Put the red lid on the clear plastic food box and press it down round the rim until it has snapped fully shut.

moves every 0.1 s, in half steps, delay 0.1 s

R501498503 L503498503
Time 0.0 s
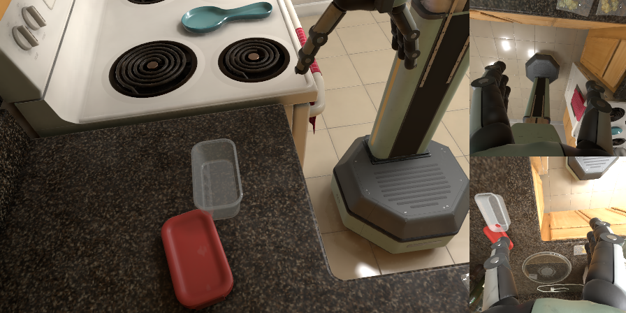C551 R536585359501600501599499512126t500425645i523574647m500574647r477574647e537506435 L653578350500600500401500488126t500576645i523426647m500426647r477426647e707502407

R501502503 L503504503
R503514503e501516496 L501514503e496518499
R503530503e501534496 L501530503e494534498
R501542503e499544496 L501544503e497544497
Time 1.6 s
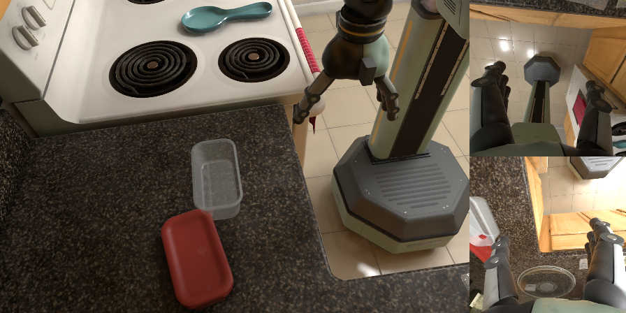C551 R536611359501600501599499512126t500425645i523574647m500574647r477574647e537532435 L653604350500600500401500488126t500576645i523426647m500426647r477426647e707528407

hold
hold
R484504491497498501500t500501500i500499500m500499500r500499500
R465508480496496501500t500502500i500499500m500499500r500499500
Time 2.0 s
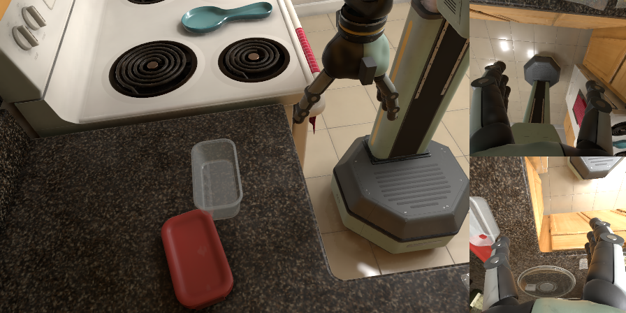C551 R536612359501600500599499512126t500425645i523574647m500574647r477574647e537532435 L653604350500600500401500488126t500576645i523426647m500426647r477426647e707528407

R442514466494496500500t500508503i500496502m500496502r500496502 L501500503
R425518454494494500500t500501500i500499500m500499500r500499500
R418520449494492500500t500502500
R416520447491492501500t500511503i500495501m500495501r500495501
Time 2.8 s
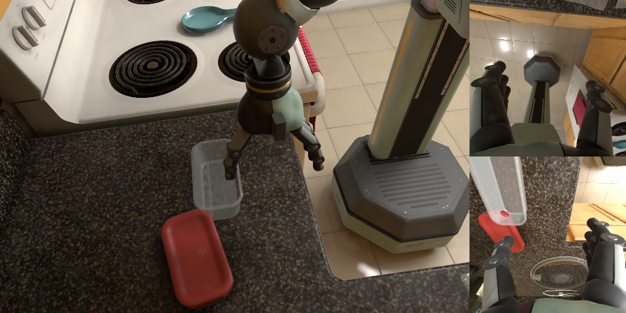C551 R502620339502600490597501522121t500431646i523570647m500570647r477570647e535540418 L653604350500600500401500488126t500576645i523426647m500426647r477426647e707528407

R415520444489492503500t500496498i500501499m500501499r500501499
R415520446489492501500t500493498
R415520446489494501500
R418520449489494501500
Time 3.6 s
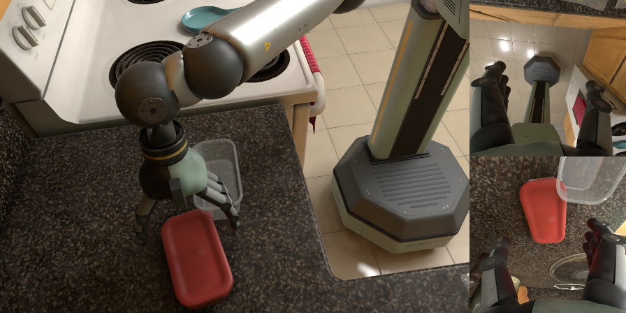C551 R469628319502598481595504532124t500428645i523570647m500570647r477570647e535572390 L653604350500600500401500488126t500576645i523426647m500426647r477426647e707529407

R504496501
hold
hold
hold
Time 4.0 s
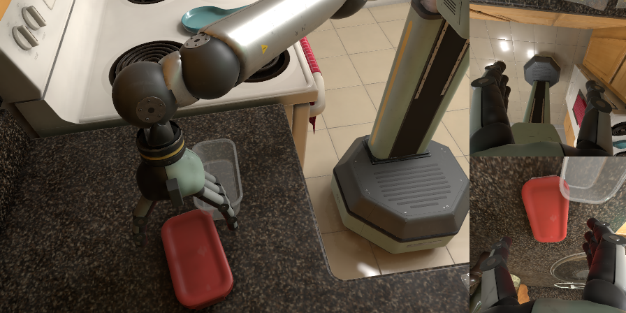C551 R469628318502598480595505532124t500428645i523570647m500570647r477570647e535572390 L653604350500600500401500488126t500576645i523426647m500426647r477426647e707529407

R504498506
R506504502t500504500i500497500m500497500r500497500
R506518496t500503501i500499501m500499501r500499501e497516495
R505538491501498503500t500509502i500496501m500496501r500496501e496520494
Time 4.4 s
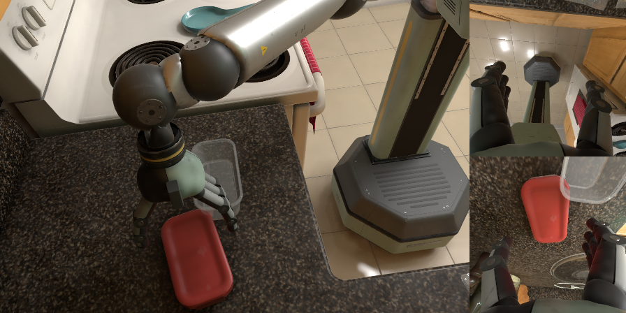C551 R469629318502598480595505532120t500430645i523568647m500568647r477568647e535572390 L653604350500600500401500488126t500576645i523426647m500426647r477426647e707529407

R504556493t500502500i500498500m500498500r500498500e492520497
R503562499500498500500t500502499i500497499m500497499r500497499e491522503
R503556503t500501499i500497499m500497499r500497499e491524501
R504544506t500502499i500496499m500496499r500496499
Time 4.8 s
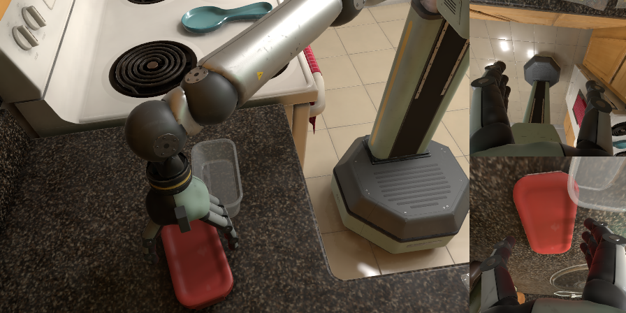C551 R469642316502598481594505533113t500434646i523565647m500565647r477565647e533575390 L653604350500600500401500488126t500576645i523426647m500426647r477426647e707528407

R505532504t500502500i500497500m500497500r500497500
R505520504t500507501i500496501m500496501r500496501
Rt500499500i500499500m500499500r500499500
Rt500500501i500499500m500499500r500499500
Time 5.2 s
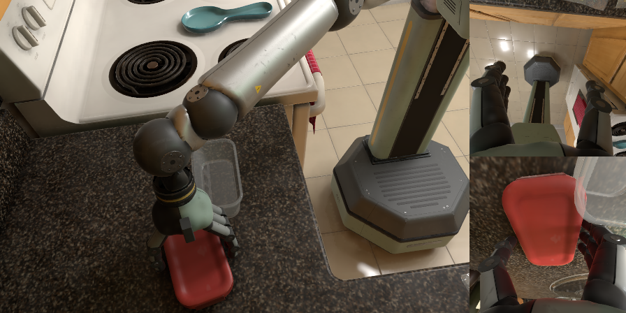C551 R469649316502598481594505533105t500438646i523561647m500560647r477560647e532578390 L653604350500600500401500488126t500576645i523426647m500426647r477426647e707528407

Rt500506501i500496501m500496501r500496501
Rt500500499i500499500m500499500r500499500
Rt500503499i500496500m500496500r500496500
Rt500504498i500494499m500494499r500494499
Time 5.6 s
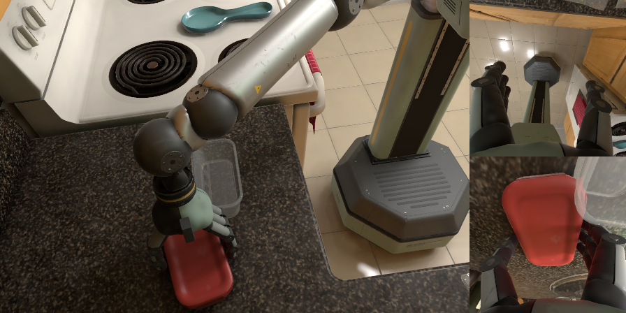C551 R469649316502598481594505533101t500439646i523558647m500558647r477558647e532578390 L653604350500600500401500488126t500576645i523426647m500426647r477426647e707529407

Rt500508499i500491499m500491499r500491499
Rt500510500i500490500m500490500r500490500
Rt500507502i500498501m500498501r500498501
Rt500516502i500495501m500495501r500495501
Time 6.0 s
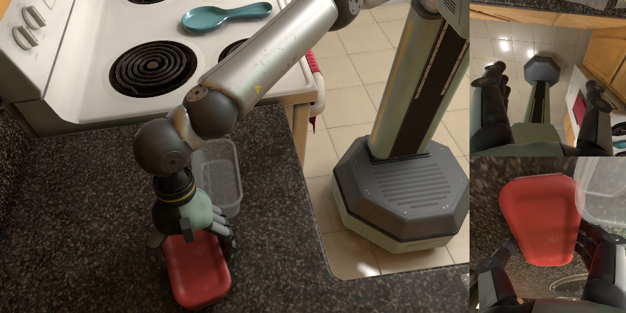C551 R469649316502598481594505533094t500441644i523552646m500552646r477552646e532578390 L653604350500600500401500488126t500576645i523426647m500426647r477426647e707529407

Rt500525501i500491501m500491501r500491501
Rt500523500m500489500r500489500
Rt500525499i500486500m500486500r500486500
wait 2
Rm500486500r500486500
hold
R506496506
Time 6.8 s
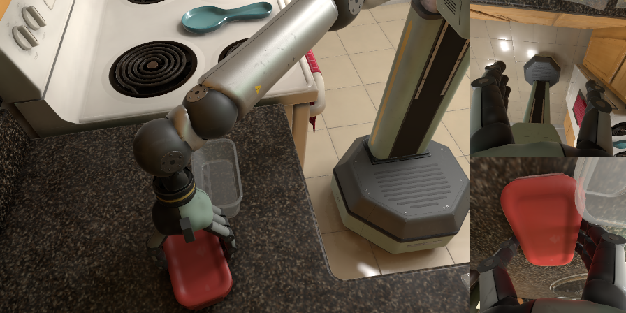C551 R469649316502598481594505533092t500443645i523553647m500553647r477553647e532578390 L653604350500600500401500488126t500576645i523426647m500426647r477426647e707529407

R508494509
hold
hold
hold
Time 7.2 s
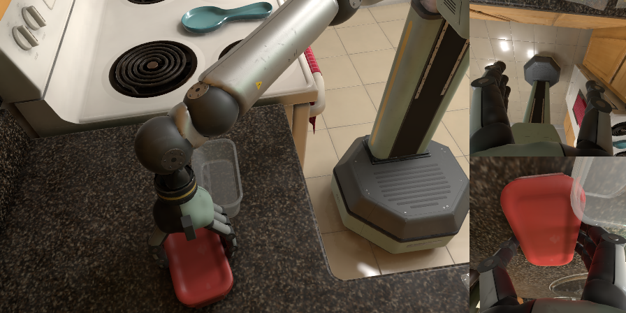C551 R470648317502598481594505533092t500443645i523553647m500553647r477553647e532576391 L653604350500600500401500488126t500576645i523426647m500426647r477426647e707529407

R496488494494500504500
R490474486491500509500
R490450486491500509500
R494430492494500506500
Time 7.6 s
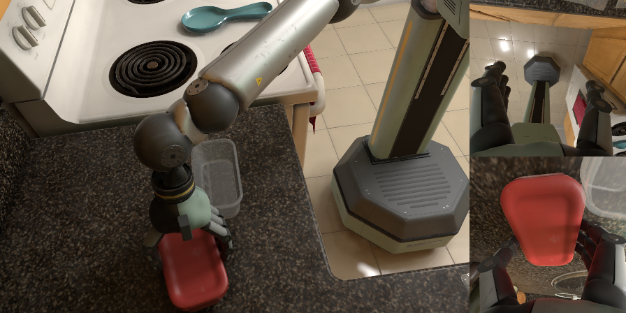C551 R468645314498597477594510533092t500443645i523553647m500553647r477553647e532575391 L653604350500600500401500488126t500576645i523426647m500426647r477426647e707529407

R497416501497502503500
R503416516
R506442546501508496500
R508472577504514495500
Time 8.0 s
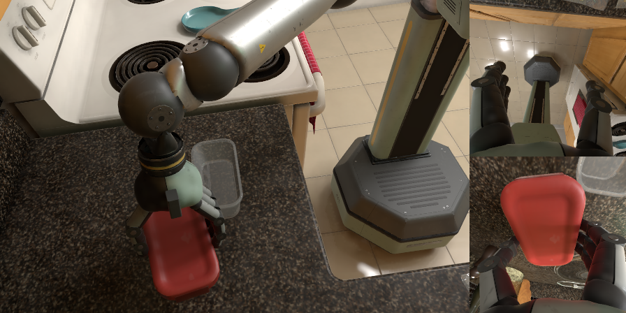C551 R467628315496597474594512531092t500443645i523553647m500553647r477553647e534569392 L653604350500600500401500488126t500576645i523426647m500426647r477426647e707529407

R506492595506516494500
R507500599509516492500
R508506597509516492500
R508506591506516494500
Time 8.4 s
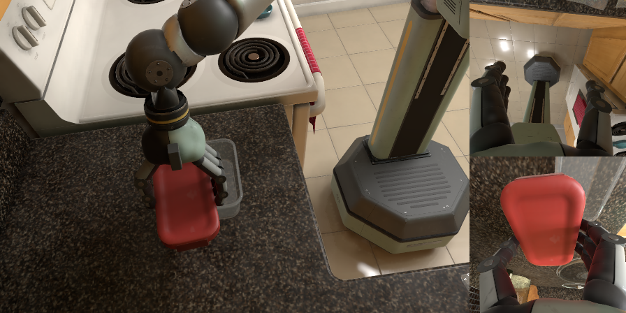C551 R468627334498598479598506520092t500443645i523553647m500553647r477553647e532553406 L653604351500600500401500488126t500576645i523426647m500426647r477426647e707529407

R506504576506514496500
R505502554506510496500
R503500528
hold
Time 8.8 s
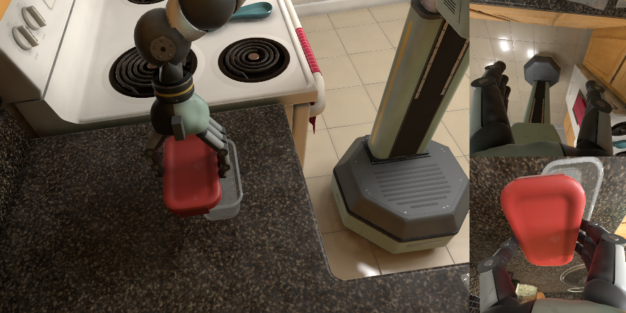C551 R469628348500598482599502511092t500443645i523553647m500553647r477553647e530547418 L653604350500600500401500488126t500576645i523426647m500426647r477426647e707529407

R503498503
hold
hold
R516502508503500497500
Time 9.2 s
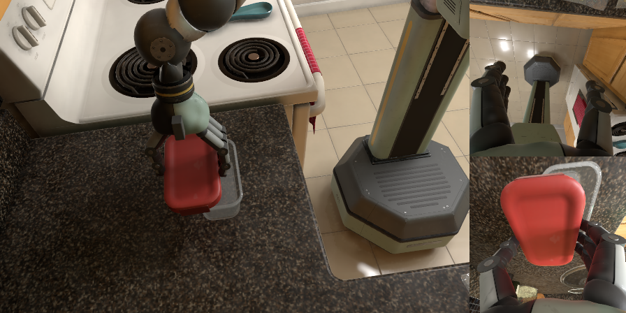C551 R469629349500598483599502511092t500443645i523553647m500553647r477553647e530546418 L653604350500600500401500488126t500576645i523426647m500426647r477426647e707529407

R532510513505500491500
R537516515506500489500
R537516516506500489500
R524510516504500493500
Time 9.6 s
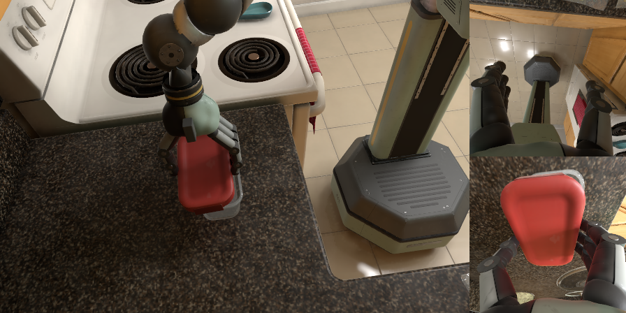C551 R476632351507599487599494511092t500443645i523553647m500553647r477553647e530546419 L653604350500600500401500488126t500576645i523426647m500426647r477426647e707529407

R511506516501500496500
R503506511494500498500
R501508509490502499500
R502506507492502499500
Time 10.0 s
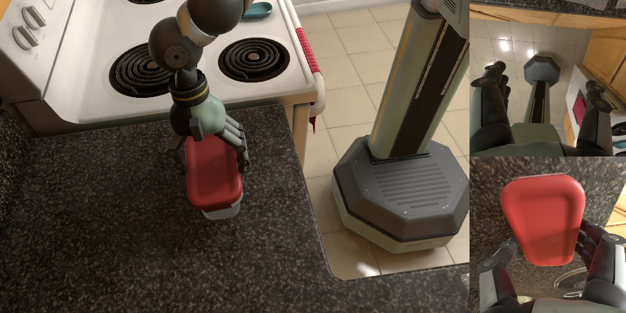C551 R477634353509598484599493511092t500443645i523553647m500553647r477553647e528546424 L653604350500600500401500488126t500576645i523426647m500426647r477426647e707529407

R507504504496500499500
R509502503
R509500503499500502500
R508502503499500508500
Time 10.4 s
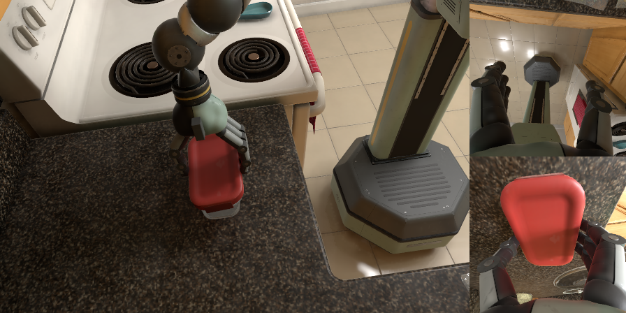C551 R479636353509598482599493511092t500443645i523553647m500553647r477553647e527546426 L653604350500600500401500488126t500576645i523426647m500426647r477426647e707529407

R507502504497500514500e495498515
R507504504497500514500
R505504504497500514500
R503506503499500510500
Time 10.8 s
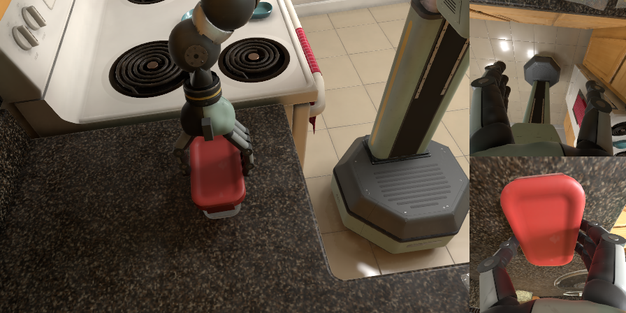C551 R479637354499598480599503511092t500443645i523553647m500553647r477553647e526545430 L653604350500600500401500488126t500576645i523426647m500426647r477426647e707528407

R504504501
hold
R501500503
hold
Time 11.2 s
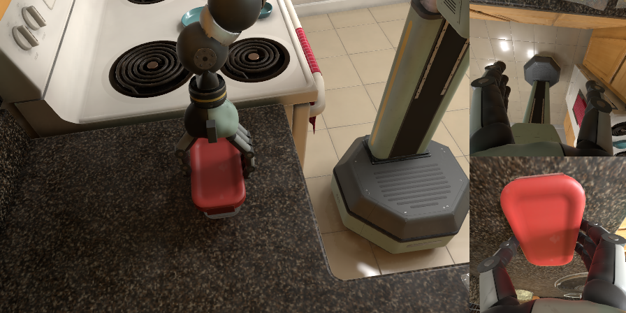C551 R479638353497598480599505511092t500443645i523553647m500553647r477553647e526545431 L653604350500600500401500488126t500576645i523426647m500426647r477426647e707528407

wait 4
R502498501
hold
hold
R501504503
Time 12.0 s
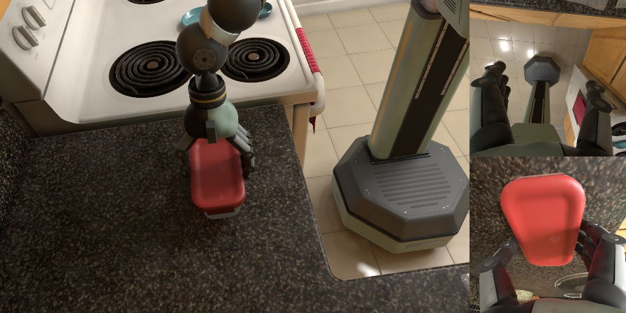C551 R479638353498598480599505511092t500443645i523553647m500553647r477553647e526545430 L653604350500600500401500488126t500576645i523426647m500426647r477426647e707528407

R501508503
R501512503
R499514502
R499516502
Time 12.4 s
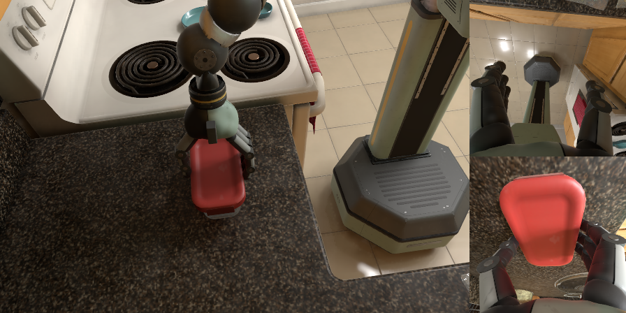C551 R479639353498598480599505511092t500443645i523553647m500553647r477553647e526546430 L653604351500600500401500488126t500576645i523426647m500426647r477426647e707528407

hold
R499510502
R501504503
R501500503
R501496503 L501498503
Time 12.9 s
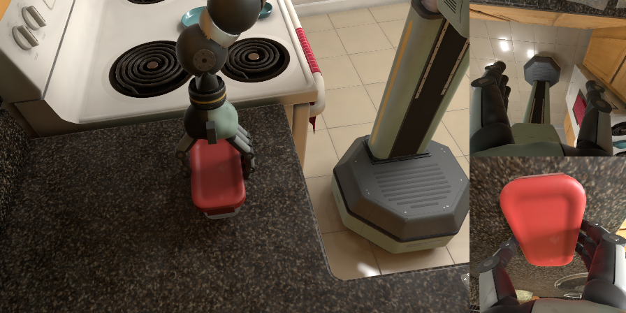C551 R479639353498598480599504511092t500443645i523553646m500553646r477553646e526546430 L653604350500600500401500488126t500576645i523426647m500426647r477426647e707529407

hold
R501496503
hold
hold
Rt500512501i500493501m500493501r500493501
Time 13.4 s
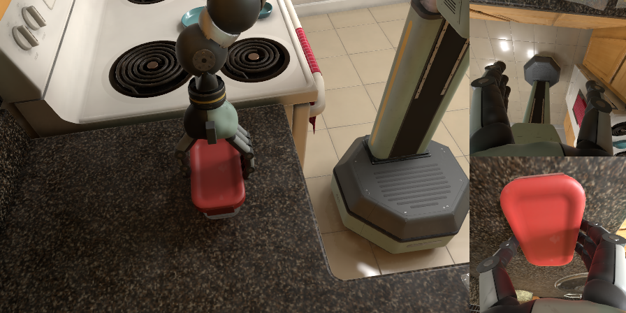C551 R479639353498598480599504511093t500443645i523553647m500553647r477553647e526546430 L653604350500600500401500488126t500576645i523426647m500426647r477426647e707528407

Rt500501500i500500501m500500501r500500501
Rt500499500i500501500m500501500r500501500
hold
Rt500499500i500501500m500500499r500500499
Ri500501500m500501500r500501500
Rt500496500i500504500m500504500r500504500
Rt500496500
Rt500497500
Rt500501500
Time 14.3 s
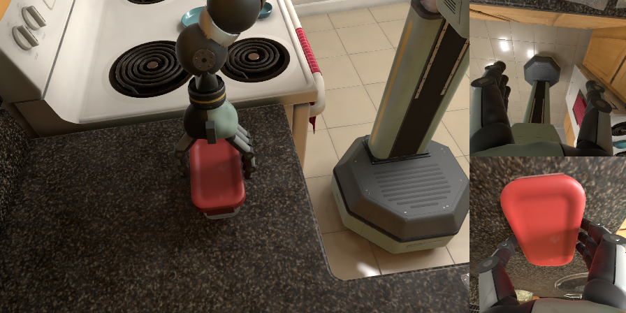C551 R479638353498598480599505511103t500438645i523558647m500558647r477558647e526546430 L653604350500600500401500488126t500576645i523426647m500426647r477426647e707528407

R501490503
R501480503
R503468503t500501500
R503460503503500499500
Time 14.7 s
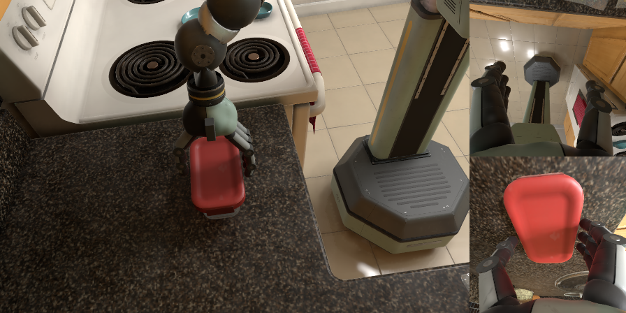C551 R479635353498598480599505511102t500439645i523558647m500558646r477558647e527544431 L653604350500600500401500488126t500576645i523426647m500426647r477426647e707528407

R500464500506500500500t500504500i500497500m500496500r500496500
R498476493508500501500t500508500i500493500m500493500r500493500
R500486487509500499500t500511500i500490500m500490500r500490500
R502488482509500499500t500510500i500489500m500489500r500489500
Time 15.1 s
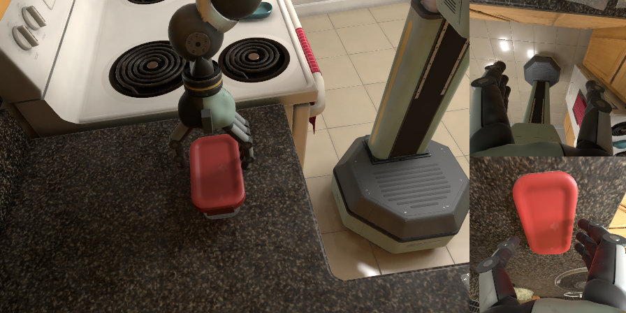C551 R479630352498599485599504511092t500444645i523554647m500554646r477554646e530542426 L653604350500600500401500488126t500576645i523426647m500426647r477426647e707528407

R503492478511500499500t500508500i500489500m500488500r500489500
R506494475511500499500t500506500i500495500m500495500r500495500
R506498475509500499500t500506500i500495500m500495500r500495500
R506502477509500499500t500496500i500499500m500499500r500499500
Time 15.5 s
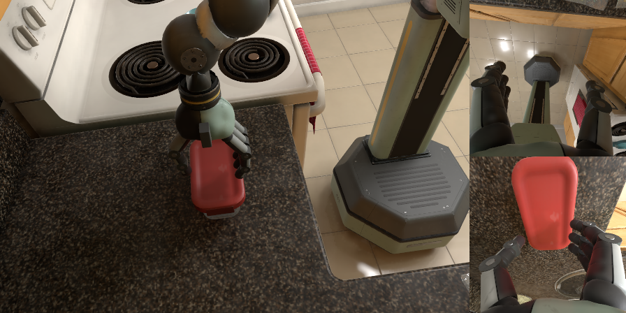C551 R479629347499600493599502511073t500452645i523544647m500543646r477543646e534543414 L653604350500600500401500488126t500576645i523426647m500426647r477426647e707528407

R505506478509500499500t500502500i500495500m500495500r500495500
R504508482506500500500t500499500i500499500m500499500r500499500
R504510489504500499500t500504500i500499500r500499500
R504512495t500505500
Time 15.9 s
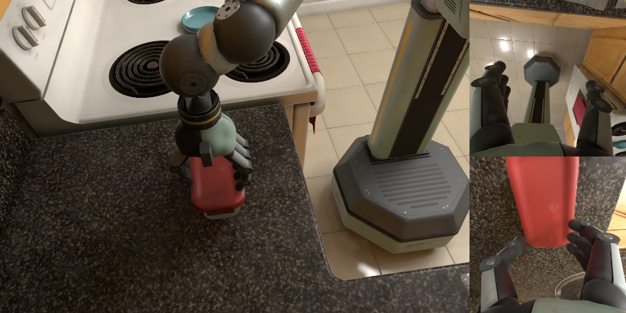C551 R480631342500600499599500511070t500453645i523541647m500540646r477540646e538547404 L653604350500600500401500488126t500576645i523426647m500426647r477426647e707528407

R502512501
R501514503t500507500i500496500m500497500r500496500
R503516503t500501500i500499500m500500501r500501500
R503518503t500501500i500501500m500501500r500501500
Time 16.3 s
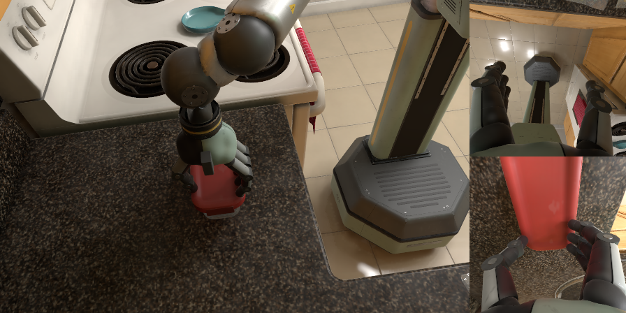C551 R480634341500600500599500511063t500458645i523539647m500539646r477539647e537550402 L653604350500600500401500488126t500576645i523426647m500426647r477426647e707528407

R503518503
R501520503
R499520502502500501500
R499518502i500503501m500503501
